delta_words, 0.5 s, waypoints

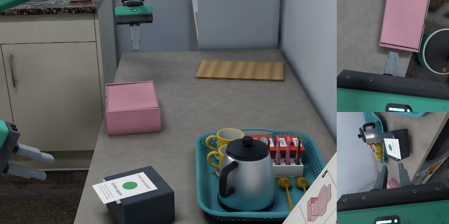R -249 494 881, 77 52 37, -47 85 -22, 24. L -113 482 1584, 5 92 -40, -99 0 -11, 0. Base. Camera 1460, -1 41 91, 100 3 0

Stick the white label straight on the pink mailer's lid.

R right 62 down 80 away 30 tipaway 7 tipright 15 L near 1 tipaway 0 open 2 B500500500
